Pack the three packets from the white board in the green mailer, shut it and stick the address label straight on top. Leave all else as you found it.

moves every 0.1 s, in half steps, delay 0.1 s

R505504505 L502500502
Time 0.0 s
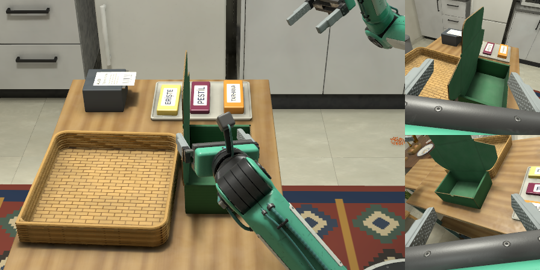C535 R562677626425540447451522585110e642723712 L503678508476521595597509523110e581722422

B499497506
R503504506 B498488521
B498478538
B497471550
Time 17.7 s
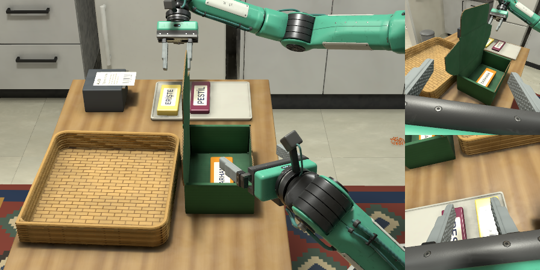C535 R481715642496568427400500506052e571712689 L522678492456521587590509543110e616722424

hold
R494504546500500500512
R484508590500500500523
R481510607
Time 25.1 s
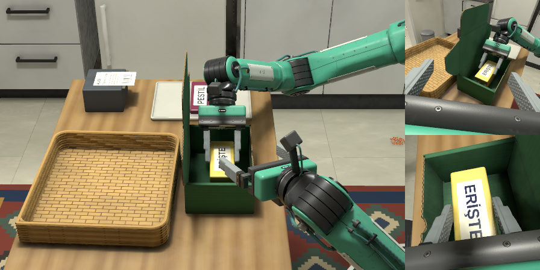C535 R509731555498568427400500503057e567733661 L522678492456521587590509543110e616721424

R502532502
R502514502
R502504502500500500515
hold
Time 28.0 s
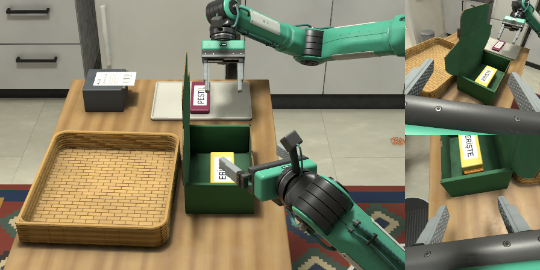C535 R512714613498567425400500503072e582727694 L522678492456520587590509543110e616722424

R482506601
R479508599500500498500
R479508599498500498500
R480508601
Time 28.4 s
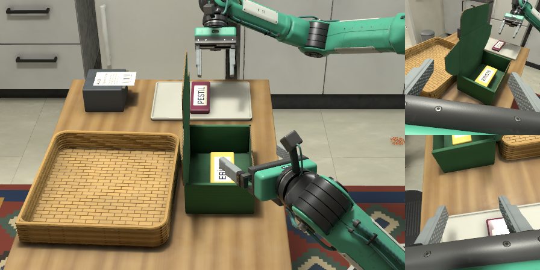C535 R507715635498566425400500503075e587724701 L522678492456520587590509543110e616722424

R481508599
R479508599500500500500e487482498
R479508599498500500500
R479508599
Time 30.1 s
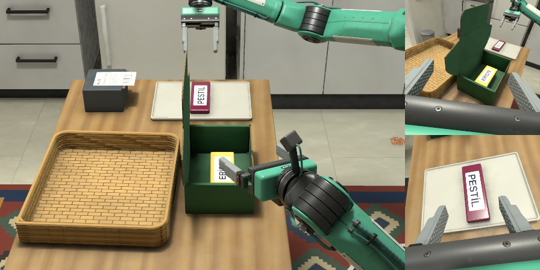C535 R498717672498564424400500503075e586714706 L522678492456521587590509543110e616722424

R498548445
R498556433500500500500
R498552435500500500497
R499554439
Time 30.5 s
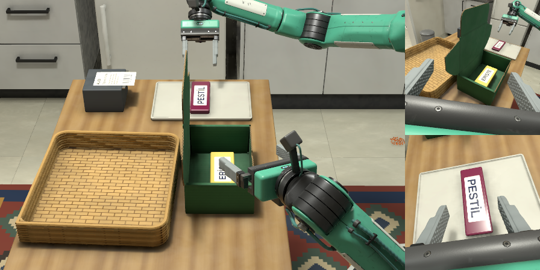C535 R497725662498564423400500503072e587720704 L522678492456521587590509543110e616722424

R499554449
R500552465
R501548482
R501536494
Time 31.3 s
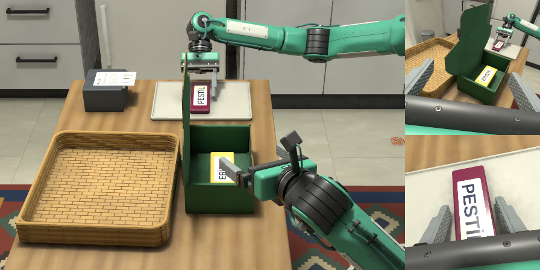C535 R497742649498564423400500503066e589729701 L522678492456521587590509543110e616722424

hold
R503502504500500500497
hold
R500502502500498500497
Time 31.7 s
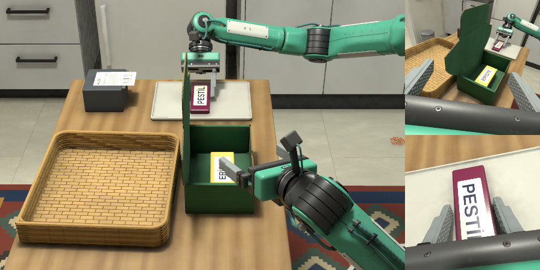C535 R497742649497564424400500504060e589729701 L522678492456521587590509543110e616722424

hold
R502502502498500500497
hold
R502502502500500500497
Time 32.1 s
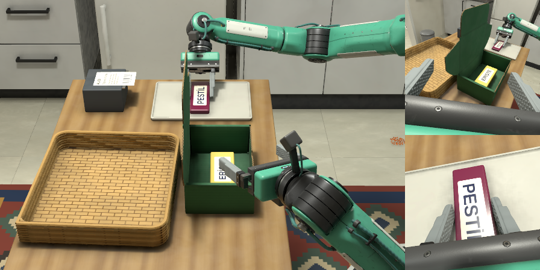C535 R497742649498564423400500503055e589729701 L522678492456521587590509543110e616722424

hold
R500496502
R500472502
R502444500
R507426495
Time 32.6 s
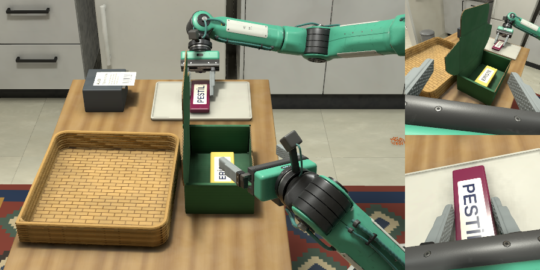C535 R497740649498564423400500503055e589728701 L522678492456521587590509543110e616722424

R514420485
R518414476
R521418472
R515450481
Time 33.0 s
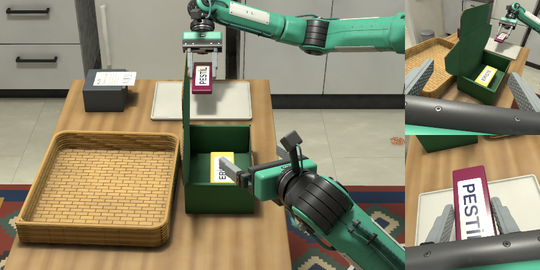C535 R499722646498564423400500503055e587722702 L522678492456521587590509543110e616722424

R507482495
hold
hold
R522502464e493516485
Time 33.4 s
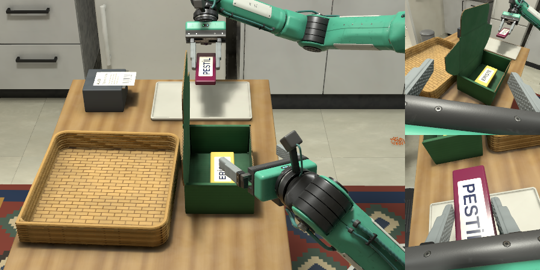C535 R501715643498564423400500503055e586720703 L522678492456521587590509543110e616722424

R541502423
R544502407
R538500406
R527502404
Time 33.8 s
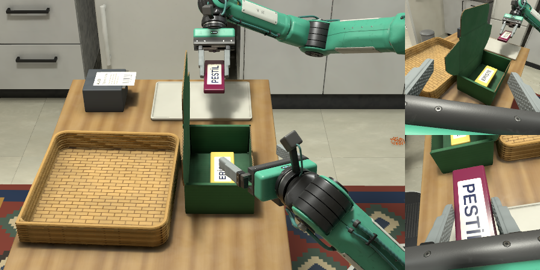C535 R508715630498564424400500503055e587725702 L522678492456520587590509543110e616722424

R519502401
R509500401
R500500400
R496500401
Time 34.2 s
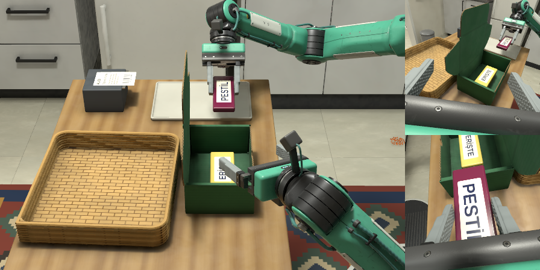C535 R512716607498564424400500503055e582728695 L522678492456521587590509543110e616722424

R494498401
R492498402
R492500402e448498416
R494502401e452498413
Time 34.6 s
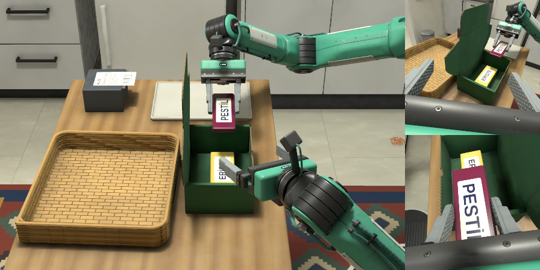C535 R511716585498564423400500503055e573728682 L522678492456521587590509543110e616722424

R495506403e456496414
R495522416
R498542431
R498562458
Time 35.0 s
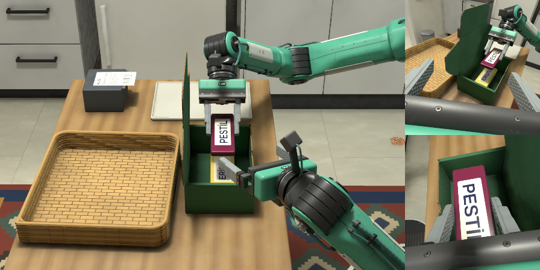C535 R510718563498564424400500502055e567729667 L522678492456520587590509543110e616722424

R501570484
R502554498
R500532502
R502514502
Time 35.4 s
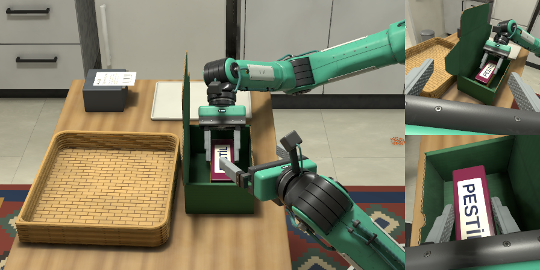C535 R509731557498564423400500503055e569735664 L522678492456521587590509543110e616722424

R503506504500500502517
hold
hold
hold
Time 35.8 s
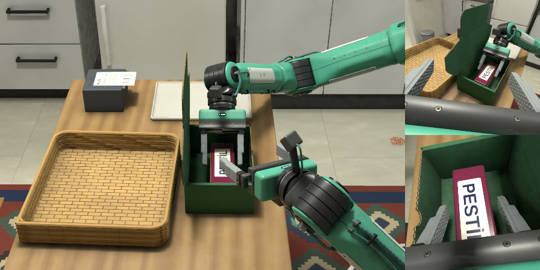C535 R509733557498564424400499503072e569735664 L522678492456520587590509543110e616722424

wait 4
R502500502
hold
hold
R502500502
hold
R503494504500500500497 L501500504497502507494
R502462512 L501500504481510540500
R502430524502500500500 L503500504463518576493
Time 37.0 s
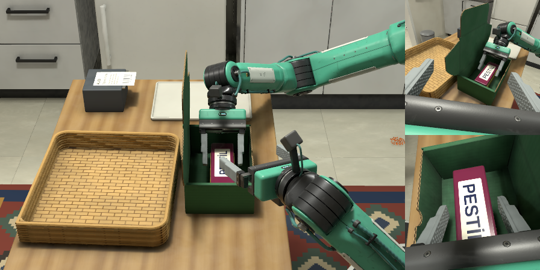C535 R509732557498565424400500503072e569735664 L522678492456520588590511542105e616722424

R503422540504500499497 L503500504456520591500
R504426554 L501500504456520595494
R503438573502500500497e491464516 L501500504454522596500
R503454587504500499500e498472525 L503500504454522594493
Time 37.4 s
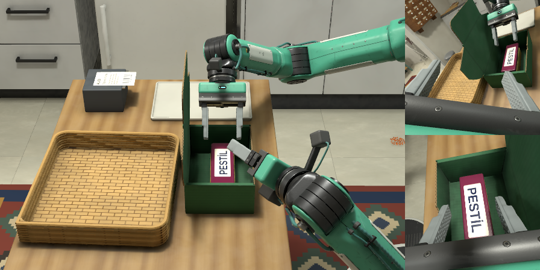C535 R510716565498566425400500503066e566726669 L522678492456520587566573517092e612729429

R505462595504500499497 L503500504454522594500
R505466595 L501502504454522596494
R503466595502500500497 L501498504454522596500
R501468595504500499500 L501500504454522596494
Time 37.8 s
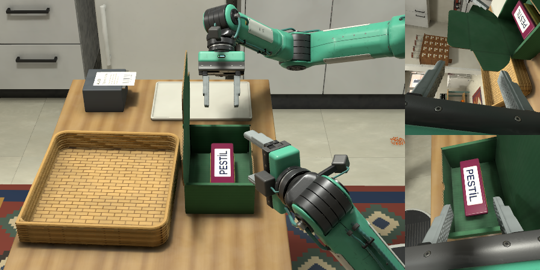C535 R510706584498567426400500503060e569722680 L522678492456520587501598478079e607734434

R490470591504498499497 L502500502454522596500
R474472582 L502500502456522593493
R456474569502500500497 L500500502456520593500
R444478559 L497502505457522589496
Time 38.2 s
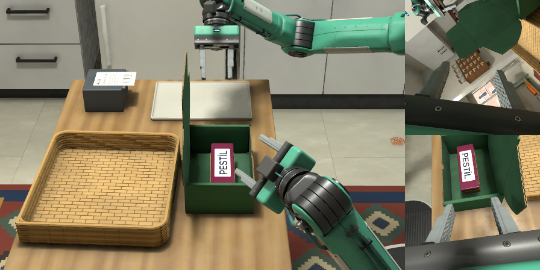C535 R506699604498569428400500502054e572716688 L522678492456520588435560454066e603738440

R438482550500500500497 L482510513465524555500
R439486544 L461520521473524521496
R462492525500500500497 L452526525479524506500
L452526525480524504495
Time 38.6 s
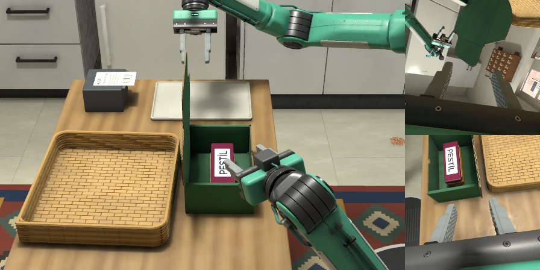C535 R493694615499569428400500502048e568708685 L517681494463526589410514459058e596737444

R502502502500502502497 L456524524478524504500
L456524524478522504496
R502502502500500500500 L453526523478522502500
R500502502 L451526521478524502496
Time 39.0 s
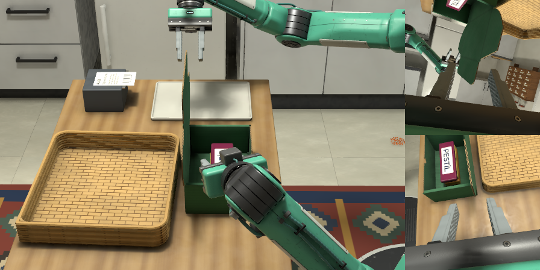C535 R491694616498569428400500503042e567707685 L506686499479539589403506475049e584728449

L451526521478524504500
L453526523478524504495e460434517
L453524523478522504500e470422505
L456522516480520504500e469428518
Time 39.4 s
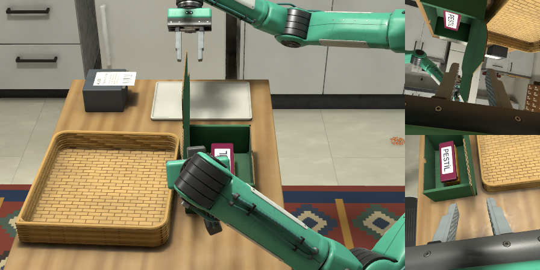C535 R491694616498569428400500503042e567706685 L494692503495553584400502493040e573716456

L474514511488512502500e480458516
Le494486503
hold
hold
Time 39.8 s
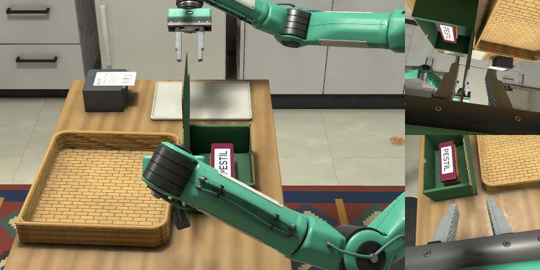C535 R491694616498569428400500503042e567706685 L488695505503561579400501503040e568706459

hold
hold
hold
R501502504 L505500505
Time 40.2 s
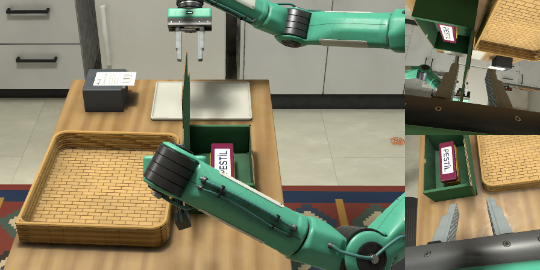C535 R491694616498569428400500503042e567706685 L488695505503561579400500503040e568706459

hold
R502502502
hold
hold
R504516477512500500497 L508514521490500502497
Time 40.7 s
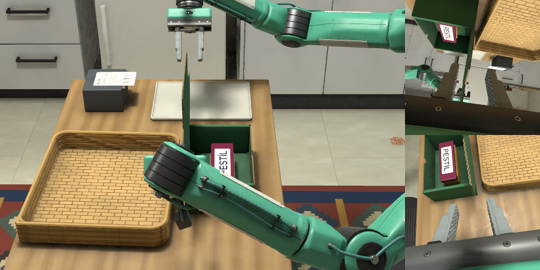C535 R491694616498569428400500503042e567706685 L488695505503561579400501503040e568706459

R506532454522500500500 L511528541480500502500
R505540448526500499497 L511538549478500502497
R503542459526500499500 L507538548480500502500
R501536471518500499497e476494456 L505532538486500501497
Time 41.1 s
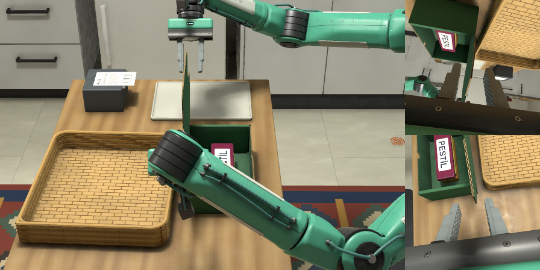C535 R491700608498579438400500503036e564705681 L489700512502569572400500503034e568708461

R501526484508500501500e483504464 L505522526492500501500
R503516493502500500497 L502512514496500501497
R504506499500500500500 L503502506
R503502504500500500497 L502500502500500500497
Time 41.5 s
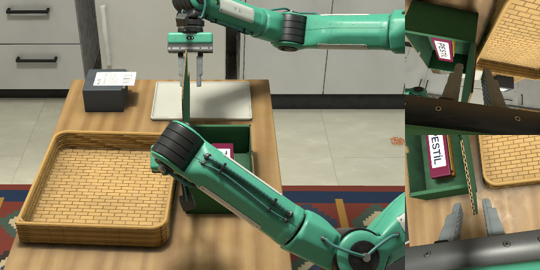C535 R491706603499584446400500503030e563706677 L489706517502574567400500503028e567709462

hold
R502500502500500500497 L502500502500500500497
hold
R502500502498500500497 L503500504500500500497
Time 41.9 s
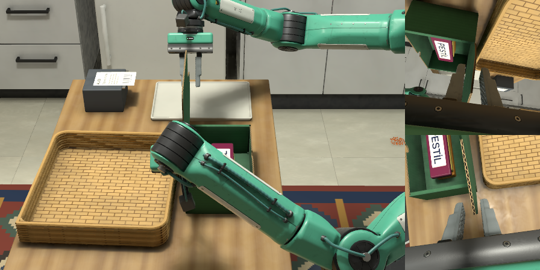C535 R491706603499584446400500503024e563706677 L489706517502574567400500503022e567709462

hold
R503502504500500500497 L502500502500500500497
hold
R502502502500500500497 L502500502500500500497
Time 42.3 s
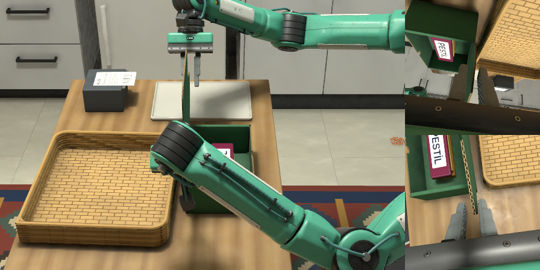C535 R491706603499584445400500503018e563706677 L489705517502574567400500503016e567709463

hold
R502500502500500500497 L503500504500500500497
hold
R502502502500500500497 L502500502500500500497
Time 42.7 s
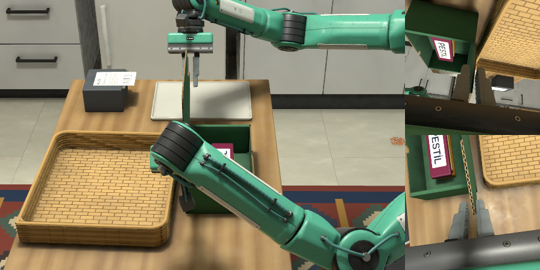C535 R491706603499584446400500503012e563706677 L489705517502574567400500503010e567709463

hold
R502502502500500500497 L502500502500500500497
hold
hold
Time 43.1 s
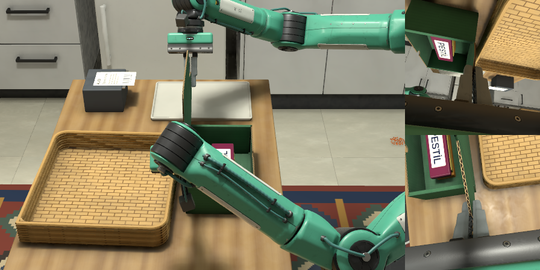C535 R491706603499584446400500503003e563706677 L489705517502574567400500503002e567709463

R505500503500502500500 L505500503500498500500
R513500502498514502500 L511500502500486502500
R518500501498526502500 L519500503500472502507
R522500498500532500500 L523500504500466500500
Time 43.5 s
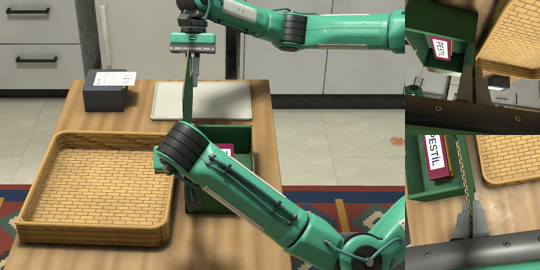C535 R493706603494584446401499510003e564707679 L490705517496574567400499495002e568711461

R522502496500534500500 L523500504500466500500
R522502496498534500500 L521500506500468500507
R522502496498534500500 L522498508500468500500
R521500494500534500500 L522500510500466500500
